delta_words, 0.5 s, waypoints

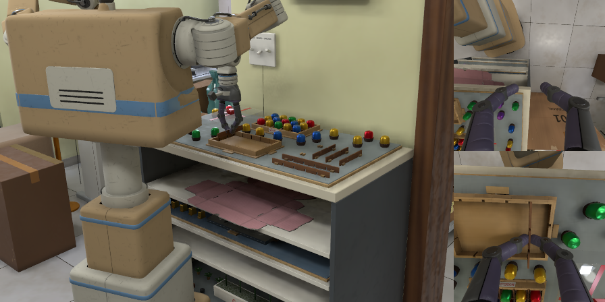R -10 492 1653, 0 100 -1, -72 1 70, 0, tips 0 -8 145, 0 7 146. L -410 365 1727, 0 100 0, -78 0 63, 35, tips 0 26 147, 0 -25 146. Base. Camera 550, -1 32 95, 100 4 0

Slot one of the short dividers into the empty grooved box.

R right 1 down 4 tipaway 0t500510495i500487493 L right 1 close 1t500500500i500500501 B500500500
